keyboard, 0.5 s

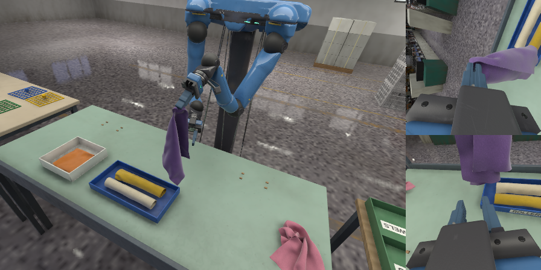R -22 595 768, -12 40 -91, -99 -4 12, 33. L -58 348 666, -48 57 -67, 18 81 56, 3. Base. Camera 824, 5 58 81, 100 -8 0

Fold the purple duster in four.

R> d15 r7 s25 k5 e6 l1 L> a16 s3 x1
